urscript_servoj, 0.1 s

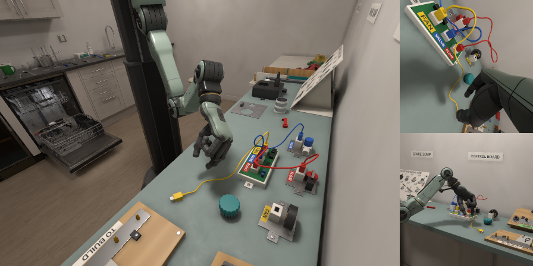R joints 2 24 110 -22 -98 -36, 653 -120 88, -6 -60 -80, 97 15 -18, 21, tips 20 28 149, 20 84 150, 8 52 89, -13 49 79. Torso joints 612. Base. Camera 1008 -336 459, -72 42 -56, 54 84 -6
servoj([0.0356, 0.4249, 1.9284, -0.3808, -1.7045, -0.6344])
rq_move(207)
set_thumb([0.020, 0.028, 0.149])
set_index([0.020, 0.084, 0.150])
set_middle([0.008, 0.052, 0.089])
set_ring([-0.013, 0.049, 0.079])
set_torso([0.612])
set_base([0.000, 0.000, 0.0000])

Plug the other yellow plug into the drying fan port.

servoj([0.0487, 0.4470, 1.8659, -0.4791, -1.6366, -0.5260])
rq_move(208)
set_index([0.020, 0.083, 0.150])
set_middle([0.008, 0.053, 0.089])
set_base([0.000, 0.000, -0.0002])
